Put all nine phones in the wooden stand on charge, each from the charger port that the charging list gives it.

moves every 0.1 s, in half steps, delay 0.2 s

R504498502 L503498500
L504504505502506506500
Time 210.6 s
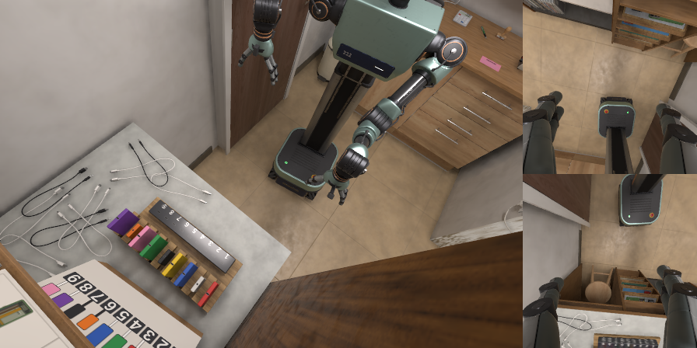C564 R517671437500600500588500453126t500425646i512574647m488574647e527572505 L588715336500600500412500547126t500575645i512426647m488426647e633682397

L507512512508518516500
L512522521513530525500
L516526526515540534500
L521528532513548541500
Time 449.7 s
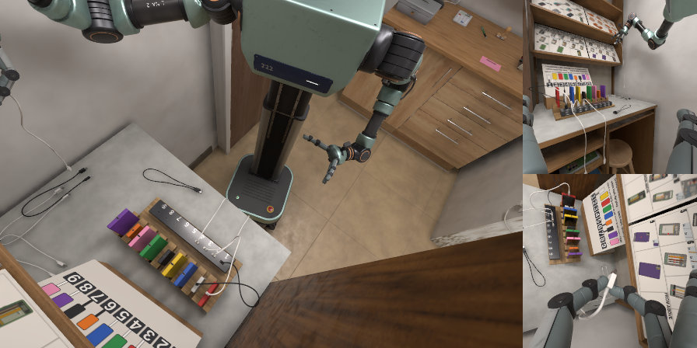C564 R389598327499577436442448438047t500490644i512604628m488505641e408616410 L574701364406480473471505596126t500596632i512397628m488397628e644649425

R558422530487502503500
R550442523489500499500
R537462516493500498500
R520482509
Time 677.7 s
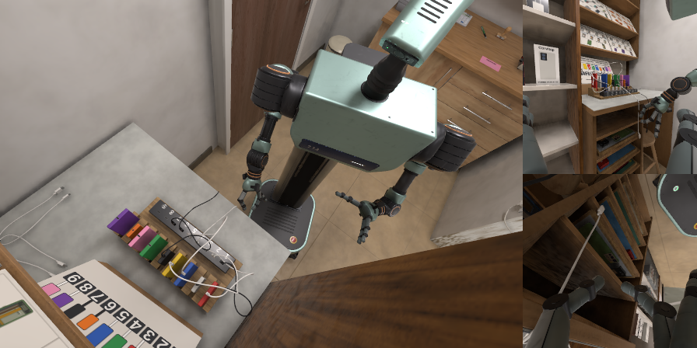C564 R517767334490576435587539532062t500484645i512604628m488523647e542673430 L611726315406480472471505596126t500596632i512397628m488397628e681673375

hold
hold
hold
hold
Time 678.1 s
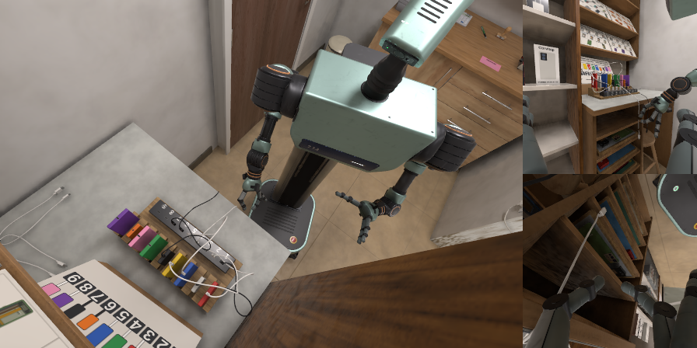C564 R517767334490576435587539532062t500484645i512604628m488523647e542673430 L612726315406480472471505596126t500596632i512397628m488397628e681673375

hold
hold
hold
hold
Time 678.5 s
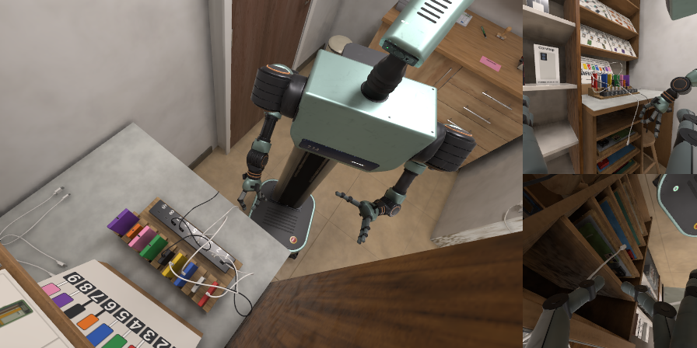C564 R517767334490576435587539532062t500484645i512604628m488523647e542673430 L611726315406480472471505596126t500596632i512397628m488397628e681673375

hold
hold
hold
hold
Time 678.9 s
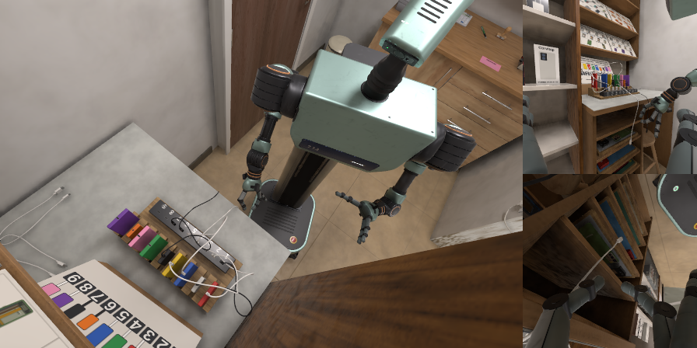C564 R517767334490576435587539532062t500484645i512604628m488523647e542673430 L611726315406480472471505596126t500596632i512397628m488397628e681673375

hold
hold
hold
hold
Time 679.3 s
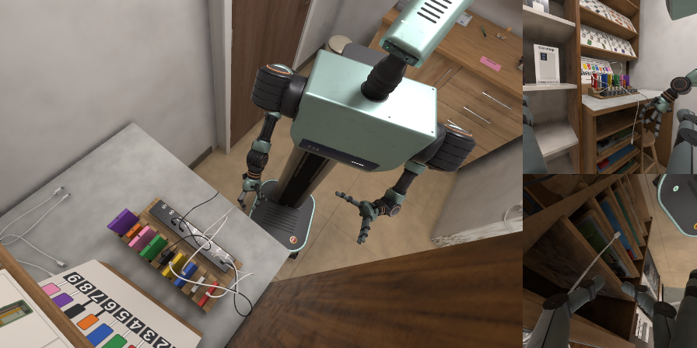C564 R517767334490576435587539532062t500484645i512604628m488523647e542673430 L612726315406480472471505596126t500596632i512397628m488397628e681673375

hold
hold
hold
hold
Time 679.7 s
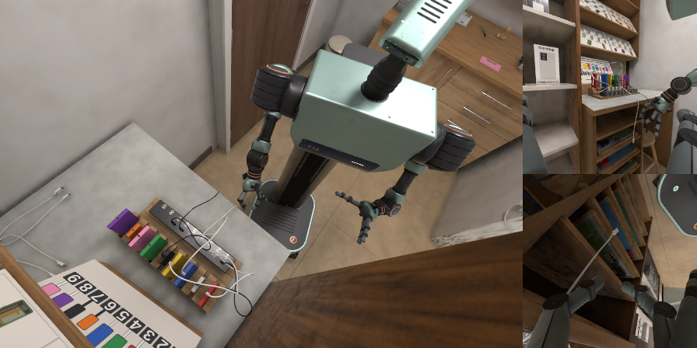C564 R517767334490576435587539532062t500484645i512604628m488523647e542673430 L611726315406480472471505596126t500596632i512397628m488397628e681673375

hold
hold
hold
hold
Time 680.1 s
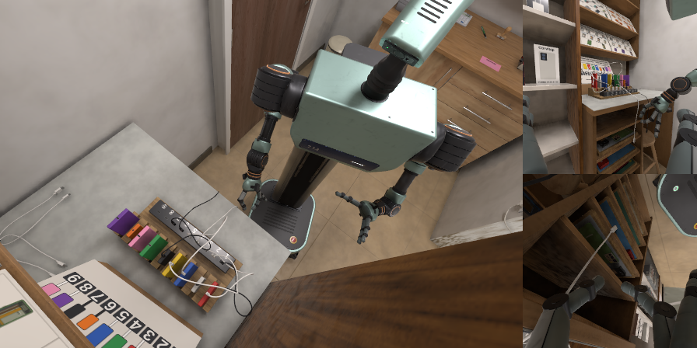C564 R517767334490576435587539532062t500484645i512604628m488523647e542673430 L611726315406480472471505596126t500596632i512397628m488397628e681673375

hold
hold
hold
hold
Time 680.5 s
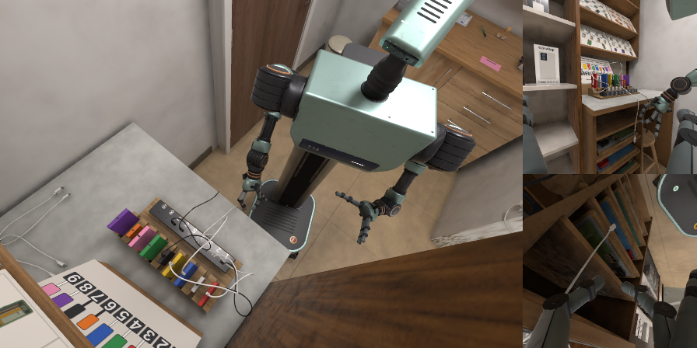C564 R517767334490576435587539532062t500484645i512604628m488523647e542673430 L611726315406480472471505596126t500596632i512397628m488397628e681673375

hold
hold
hold
hold
